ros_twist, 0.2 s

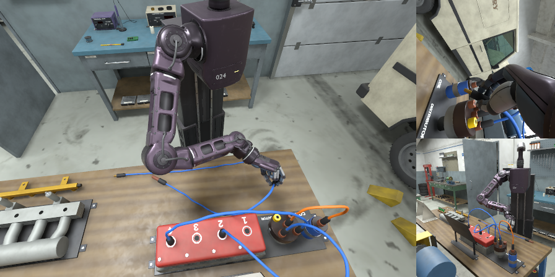R 433 15 188, 64 -3 -77, 54 74 41, 9, tips 11 28 105, 20 49 105, 5 50 104, -8 36 47, -18 35 43. Base. Camera 585 -334 803, -56 31 -77, 49 87 -1

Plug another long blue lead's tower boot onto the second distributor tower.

twist: {linear: {x: 0.080, y: 0.016, z: 0.019}, angular: {x: -0.44, y: -0.21, z: 0.11}}
gripper: {position: 0.000}
thumb: {thumb_x: 0.000, thumb_y: 0.000, thumb_z: 0.000}
index: {index_x: 0.000, index_y: 0.000, index_z: 0.000}
middle: {middle_x: 0.000, middle_y: 0.000, middle_z: 0.000}
ring: {ring_x: 0.000, ring_y: 0.000, ring_z: 0.000}
little: {little_x: 0.000, little_y: 0.000, little_z: 0.000}
cmd_vel: {linear: {x: 0.001, y: -0.002}, angular: {z: 0.00}}
